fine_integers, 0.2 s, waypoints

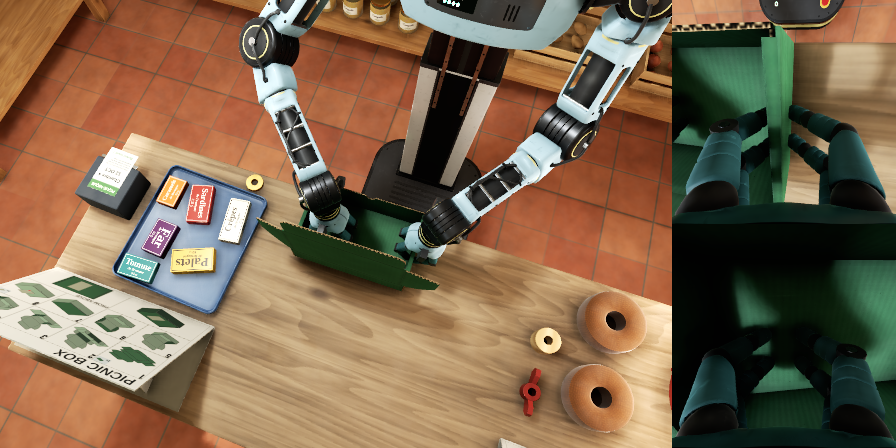R 456 -159 880, 0 10 -99, -1 99 10, 24, tips 18 -20 131, 19 20 131, -19 20 131, -19 -19 131. L 447 30 901, 1 -16 -99, -1 99 -16, 3, tips 18 10 128, 19 -9 128, -19 -9 128, -19 10 128. Base. Camera 797 9 1960, -31 -15 -94, -35 94 -3
45645,-15882,87955,214,-31362,-1582,2417,1839,-2045,13089,1857,1992,13120,-1857,1986,13104,-1857,-1909,13075,44655,3031,90147,-135,31223,-2522,313,1828,999,12775,1857,-933,12847,-1857,-914,12831,-1857,1012,12801,0,0,0

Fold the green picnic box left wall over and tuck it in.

45411,-15801,86915,143,-31350,-1733,2589,1887,-2253,13186,1857,1971,13147,-1857,2012,13168,-1857,-2024,13113,44738,3036,90092,-122,31324,79,6,1830,-738,11879,1857,1883,11034,-1857,1880,10938,-1857,-1984,10804,-12,8,2
